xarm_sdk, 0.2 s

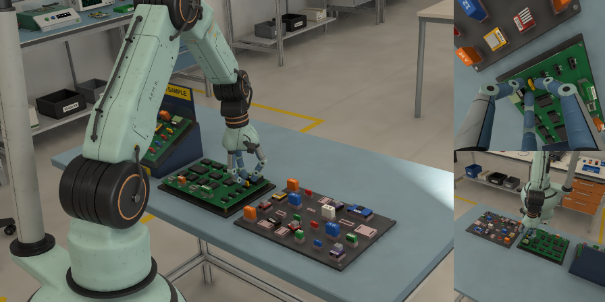R 461 128 47, 2 -8 -100, -52 85 -8, 20, tips 0 -18 146, 16 10 147, -15 9 147. Base. Camera -464 -789 740, 62 66 -43, 69 -71 -9
arm.set_servo_cartesian([461.4, 127.6, 46.8, -175.6, -1.4, -148.5])
arm.set_gripper_position(118)
arm.move_thumb(0.0, -17.8, 146.2)
arm.move_index(15.6, 9.6, 146.7)
arm.move_middle(-15.4, 8.6, 146.8)
base.move(0.0, 0.0, 0.0)

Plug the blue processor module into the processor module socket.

arm.set_servo_cartesian([463.7, 115.4, 63.8, -175.6, -1.4, -148.6])
arm.set_gripper_position(120)
arm.move_thumb(0.0, -18.3, 146.9)
arm.move_index(15.4, 9.4, 146.8)
arm.move_middle(-15.2, 8.6, 146.9)
base.move(-0.1, 0.0, 0.0)
